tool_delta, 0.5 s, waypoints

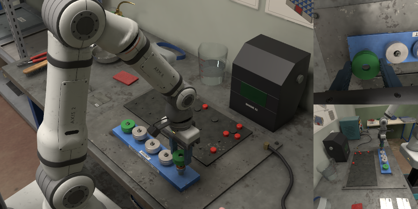R 26 813 808, 0 100 0, -64 0 77, 48. Base. Camera 1823, -3 61 79, 100 5 0

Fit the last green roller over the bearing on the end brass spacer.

R501501526500500500487
